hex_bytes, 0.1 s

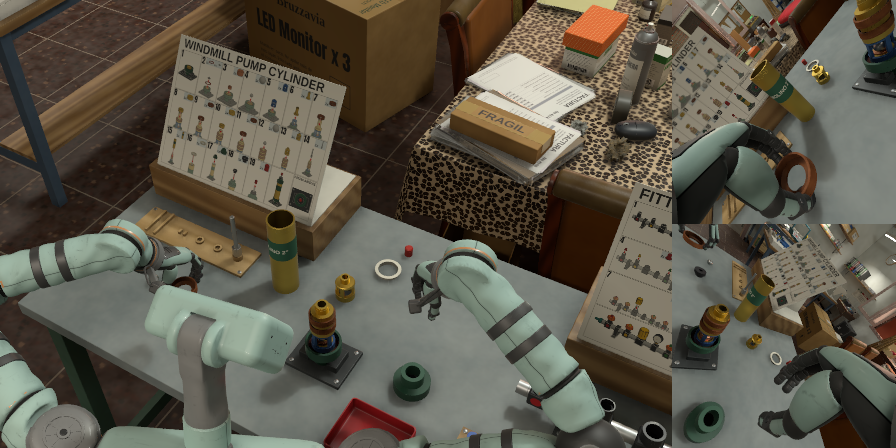R 137 974 823, 0 100 0, -26 0 97, 33, tips 13 17 104, 20 62 106, 5 62 105. L -301 1070 956, -1 100 0, -61 0 -79, 44, tips 12 -11 105, 20 -67 105, 5 -67 105. Base. Camera 1214, -1 69 72, 100 1 0

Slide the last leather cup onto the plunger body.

80080080080080080097080080080080080080080080080093A775793800800800A42800800800800800800800800800800800800
